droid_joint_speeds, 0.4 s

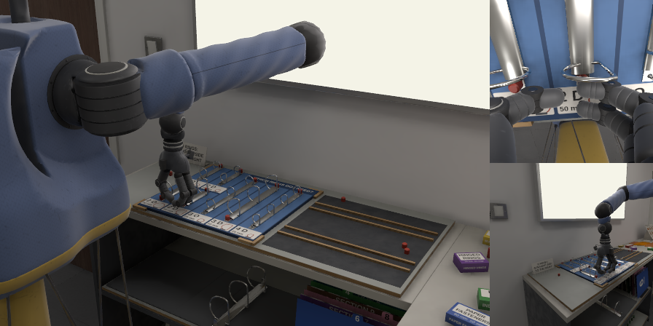R joints 96 18 -113 124 -69 -5 -68, 518 7 816, -4 0 -100, -15 -99 1, 14, tips 0 -20 159, 15 15 155, -15 18 160. Torso joints 685. Base. Camera -735 -1113 1599, 77 52 -36, 56 -83 -1

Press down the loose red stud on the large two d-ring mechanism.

[0.12, 0.03, 0.08, 0.08, -0.05, 0.13, 0.06, 0.82, 0.000, -0.004, 0.000, 0.000, 0.019, 0.004, 0.000, 0.005, 0.000, 0.001, 0.000, 0.000, 0.000]
